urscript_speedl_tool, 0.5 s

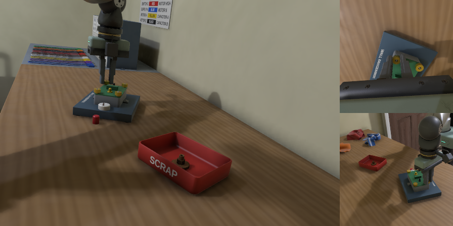R -166 185 785, 0 100 0, 90 0 43, 16. Camera 256, 5 32 95, 99 -14 0

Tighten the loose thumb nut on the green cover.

speedl(in_tool([0.000, 0.000, 0.000, 0.01, -0.01, 0.66]), a=5)
rq_move(193)
